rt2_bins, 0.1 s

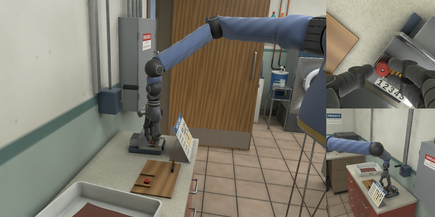R 697 -502 90, 0 0 -100, 41 -91 0, 23, tips 0 -23 177, 15 22 178, -15 23 178. Camera 676 745 650, -2 -95 -30, -100 1 3

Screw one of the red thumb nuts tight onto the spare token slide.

0 128 128 127 128 128 123 232 128 128 128 128 128 128 128 128 128
